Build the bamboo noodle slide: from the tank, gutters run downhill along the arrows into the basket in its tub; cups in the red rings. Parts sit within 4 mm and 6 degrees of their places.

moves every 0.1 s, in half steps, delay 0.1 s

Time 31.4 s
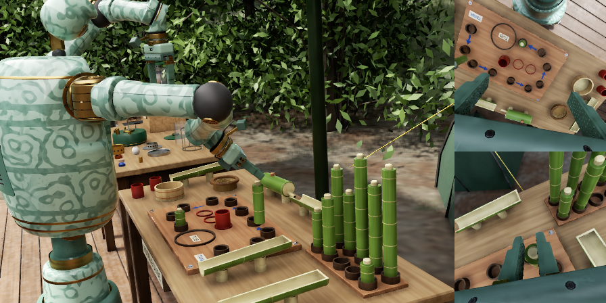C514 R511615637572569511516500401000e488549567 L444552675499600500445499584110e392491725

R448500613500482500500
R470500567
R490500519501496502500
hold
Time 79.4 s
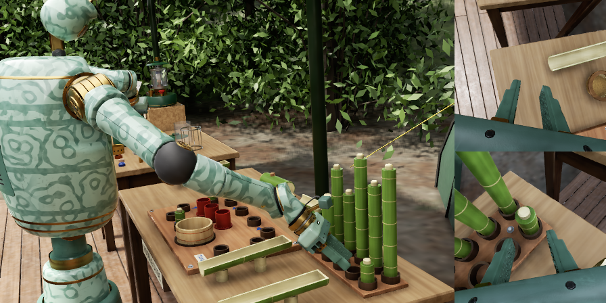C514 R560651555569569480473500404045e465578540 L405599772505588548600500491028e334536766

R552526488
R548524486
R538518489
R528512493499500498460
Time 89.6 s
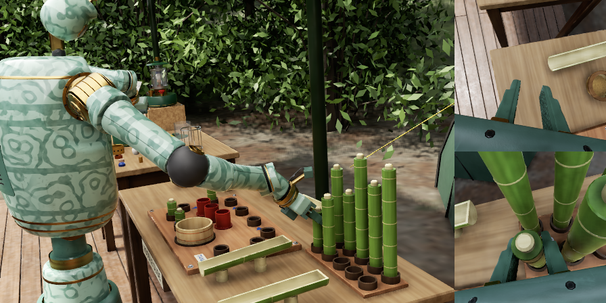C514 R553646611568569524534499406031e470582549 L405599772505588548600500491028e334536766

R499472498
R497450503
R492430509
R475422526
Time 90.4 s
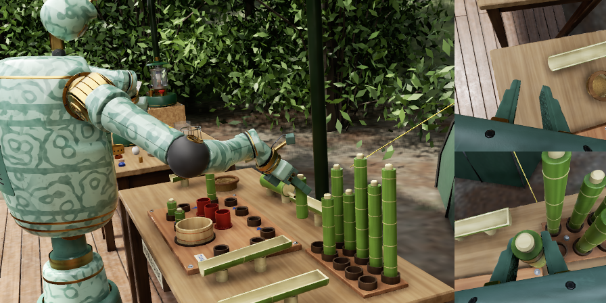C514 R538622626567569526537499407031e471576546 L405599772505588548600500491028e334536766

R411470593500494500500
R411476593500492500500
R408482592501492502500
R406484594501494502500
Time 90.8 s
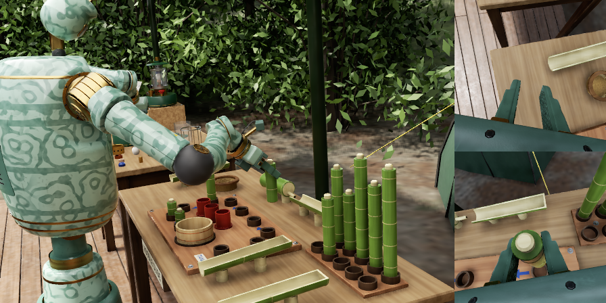C514 R519617646566569529541500409031e473585558 L405599772505588548600500491028e334536766

R405488592500494500500
R406490591500492500500
R409492591500492500500
R408494590500494500500
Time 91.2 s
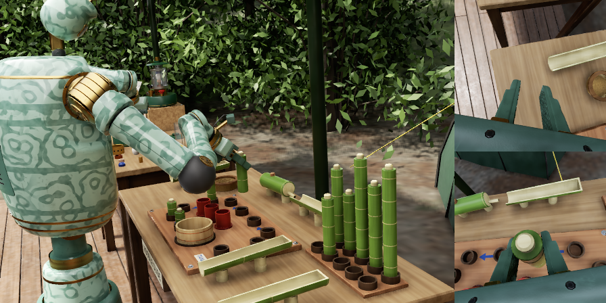C514 R498615666564569533546500411031e471596579 L405599772505588548600500491028e334536766

R405496592500494500500
R406500591500492500500
R408504590500492500500
R408510590501492502500
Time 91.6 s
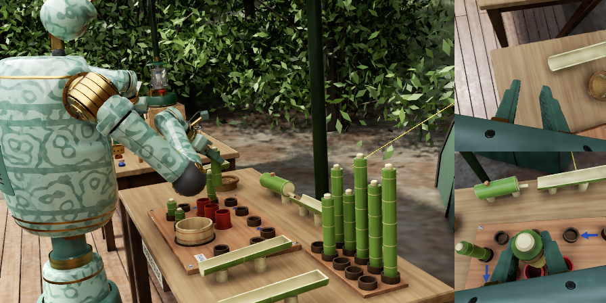C514 R478615686563569536550499414031e462604602 L405599772505588548600500491028e334536766

R408516590501492502500
R409528588500494500500
R416540583500494500500
R427554571501494502500
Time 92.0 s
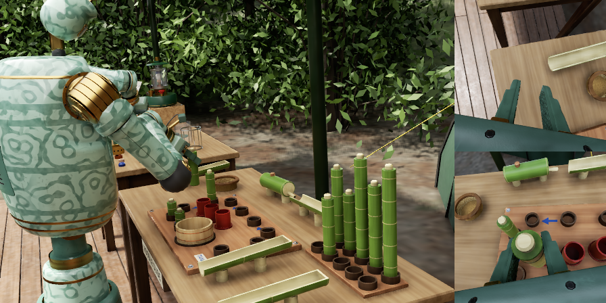C514 R456622707561569539554499416031e451605621 L405599772505588548600500491028e334536766

R447566552501494502500
R466566531
R485556513
R495540504
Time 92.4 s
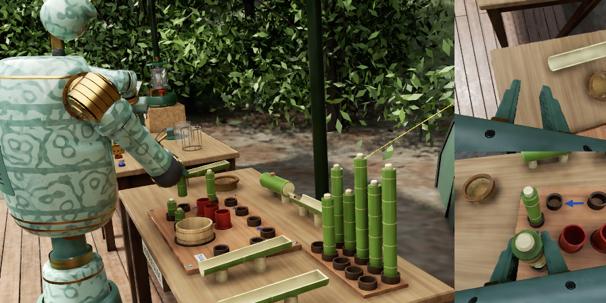C514 R450635713560569540556500417031e447604626 L405599772505588548600500491028e334536766

hold
hold
hold
R503510497499500498500
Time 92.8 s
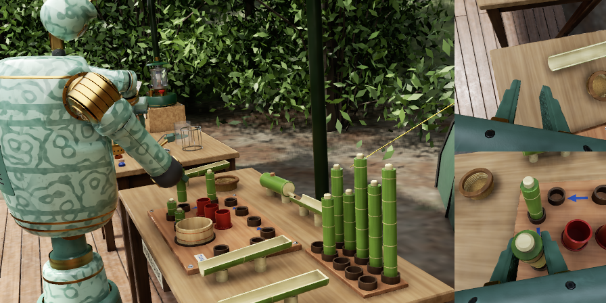C514 R450636713560569540556500417031e447604626 L405599772505588548600500491028e334536766

R503520497500500497500
R502524499
R502524499
R499522498
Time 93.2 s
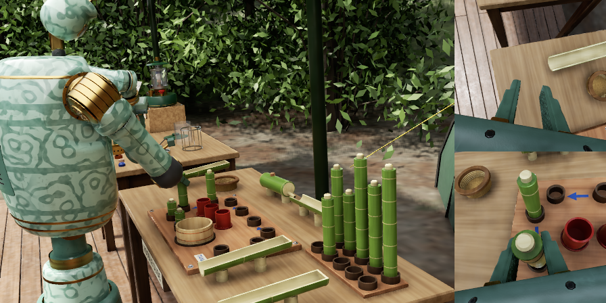C514 R450641713560569540556499417031e447605626 L405599772505588548600500491028e334536766

R499520498
R500516500
R500512500
R500506500
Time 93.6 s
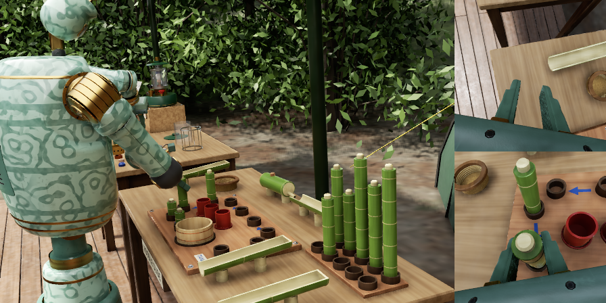C514 R450645713560569540556499417031e447605625 L405599772505588548600500491028e334536766

hold
hold
R500504500498500501514
hold
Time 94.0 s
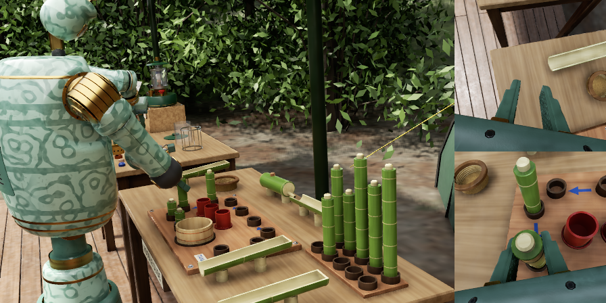C514 R450645713560569540556499417044e446605626 L405599772505588548600500491028e334536766

hold
hold
R496496495
R483486486
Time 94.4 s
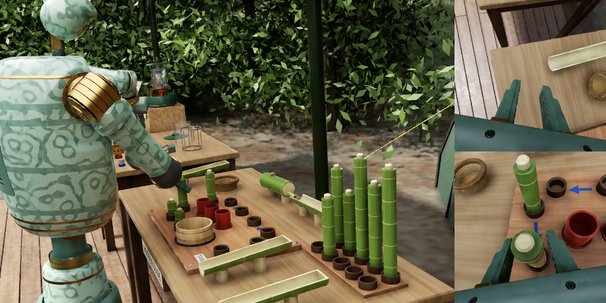C514 R450645713560569540556499417045e446605625 L405599772505588548600500491028e334536766

R467474473
R464458454
R477446438500502500500
R523442431502506499500
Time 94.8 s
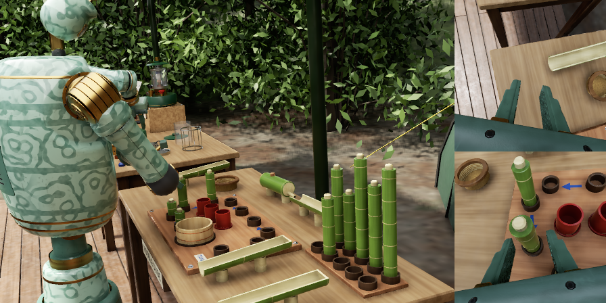C514 R444637704560569540556499417045e444610619 L405599772505588548600500491028e334536766

R566444432500510497500
R590448430499514498500
R597454429500518500500e537498448
R594464425500518500500e538496442
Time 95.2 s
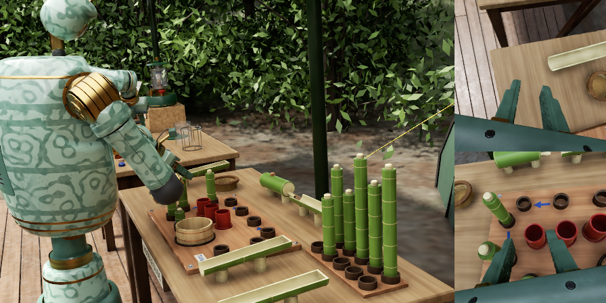C514 R463625687564569534547500412045e450611607 L405599772505588548600500491028e334536766

R592472416499518498500e533494433
R588480409499518498500e531492425
R581488404500518500500e530486418
R577494399500518500500
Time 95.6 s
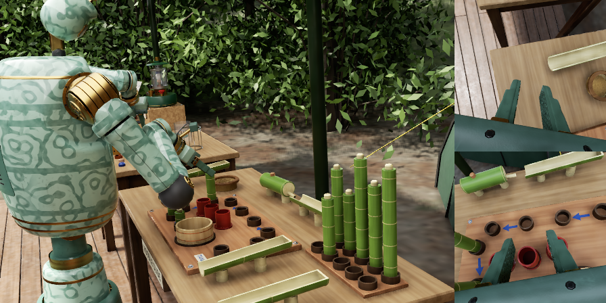C514 R479621670567569526537500407045e458609590 L405599772505588548600500491028e334537766

R573498397500518500500
R572502393499518498500
R568504394499518498500
R567506393500518500500
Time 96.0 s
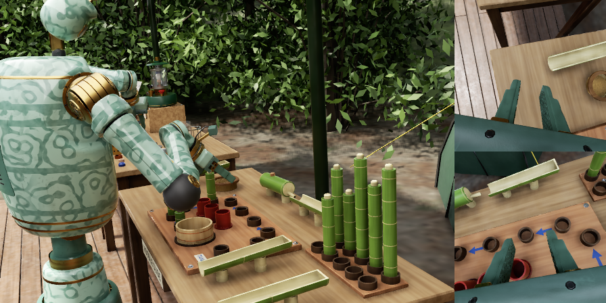C514 R495622647570569517524499403045e463602568 L405599772505588548600500491028e334536766

R566506395500516500500
R568506397500516500500
R569508396500518500500
R569510396500518500500
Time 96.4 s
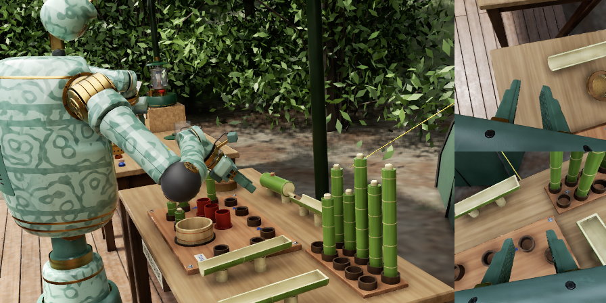C514 R512624621572569508510500401045e465587548 L405599772505588548600500491028e334536766

R567514400500516500500
R573518403500516500500
R579522411500516500500
R585530430498512501500
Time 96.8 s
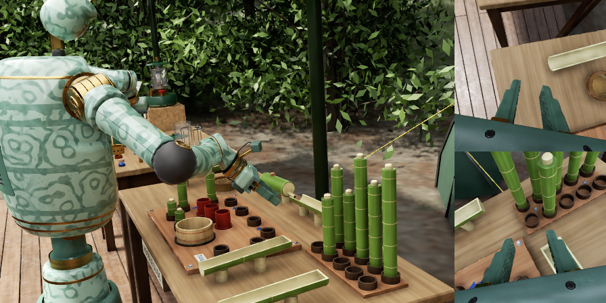C514 R529628601572569499499500400045e464574537 L405599772505588548600500491028e334536766

R586534450500508500500
R572530471500506500500
R552522488
R527512498
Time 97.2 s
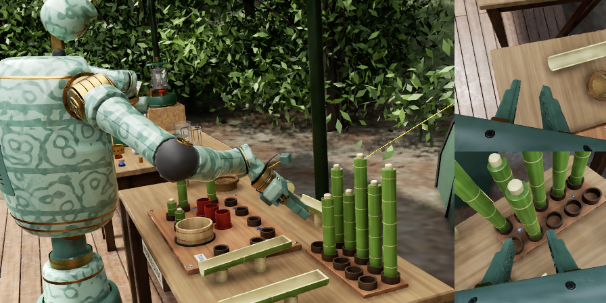C514 R542634596572570497495500400045e466576539 L405599772505588548600500491028e334536766

R507504502
hold
hold
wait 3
R498500501
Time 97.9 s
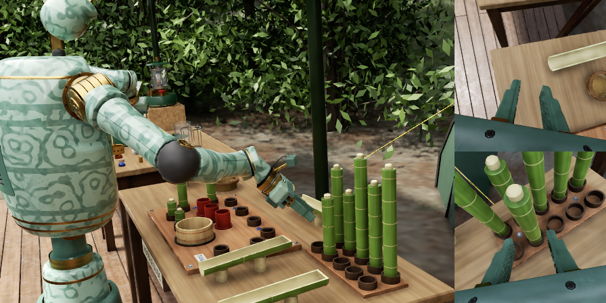C514 R543634596572569497495500400045e466576540 L405599772505588548600500491028e334536766

hold
hold
hold
R522510498
R544522500499500498500
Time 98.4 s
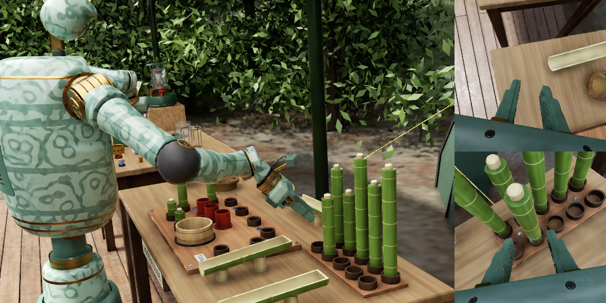C514 R545635596572569497496500400045e466577541 L405599772505588548600500491028e334536766

R554526499
R551524499
R540518498
R529512497500500500460
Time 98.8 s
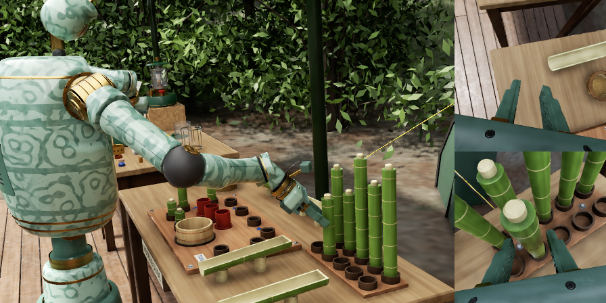C514 R555640596572569496495499400045e469582548 L405599772505588548600500491028e334536766

R514506498500500500460
R504502499500500500469
hold
R500498500
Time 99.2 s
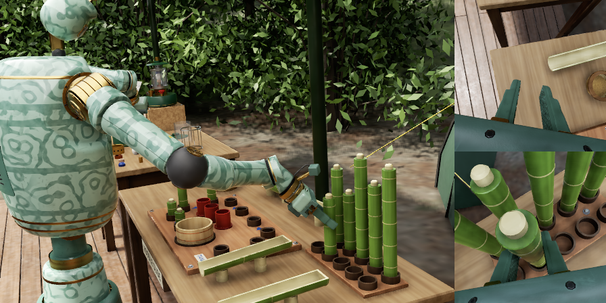C514 R558641595572569496495499400030e469582549 L405599772505588548600500491028e334536766

R500484500
R500464500
R495440504
R490424516
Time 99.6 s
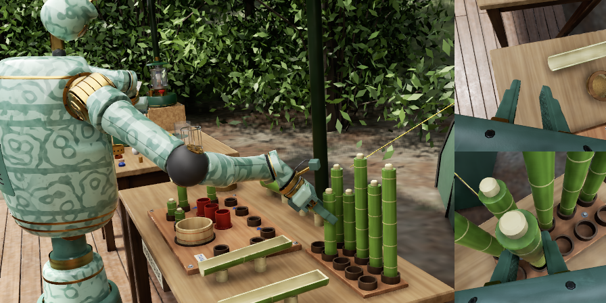C514 R557634596572569496495499400030e470579547 L405599772505588548600500491028e334536766

R479418538500498500500
R464420563
R450436583500498500500
R443450600500496500500
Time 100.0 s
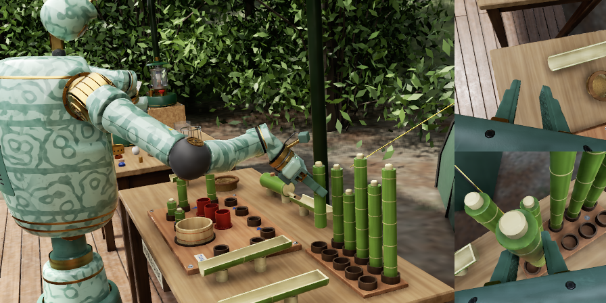C514 R550618608572569497497499400030e472578549 L405599772505588548600500491028e334536766

R439462608500496500500
R437472612500496500500
R437480612500496500500
R437484609500494500500
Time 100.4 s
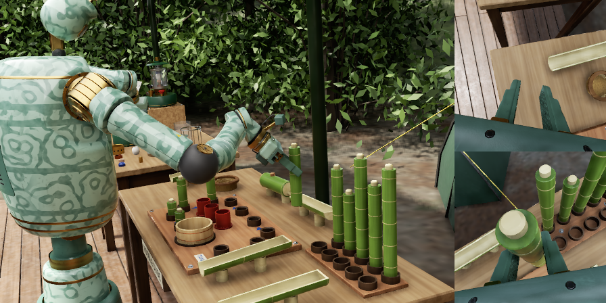C514 R537612632572569499500499400030e476586565 L405599772505588548600500491028e334536766

R437488609
R437492609503496500500
R436498611501496502500
R436502611500496500500
